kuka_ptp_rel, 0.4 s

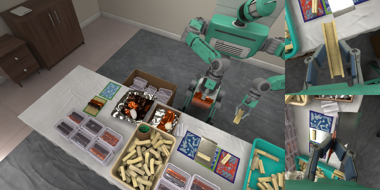R joints 109 1 79 53 -85 -82 -34, 679 -27 285, 34 -3 -94, -94 8 -34, 3. L joints 109 40 68 104 73 59 62, 618 214 182, 54 -9 -84, -16 -99 0, 28. Torso joints 231. Base. Camera 1382 -63 1095, -53 -29 -80, -48 88 0

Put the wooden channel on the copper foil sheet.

R: PTP_REL {A1 0.22, A2 0.41, A3 0.03, A4 0.86, A5 -0.03, A6 0.02, A7 0.46}
R: GRIP(0.0)
L: PTP_REL {A1 0.18, A2 0.07, A3 0.02, A4 0.40, A5 -0.14, A6 0.18, A7 0.31}
L: GRIP(18.3)
SET_base({forward 114.5, left 12.5, turn_left 0.08})
